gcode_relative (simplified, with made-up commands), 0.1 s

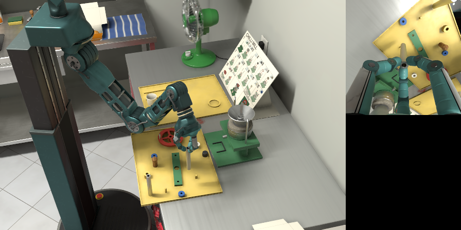R 510 -165 218, 0 -1 -100, -64 76 0, 11, tips 0 -13 151, 13 7 152, -12 7 152. Base. Camera 651 -1309 1356, -13 75 -64, 99 13 -4

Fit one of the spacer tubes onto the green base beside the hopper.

G91 G1 X15.8 Y15.1 Z10.1 A-0.1 B0.1 C2.2 S0.0
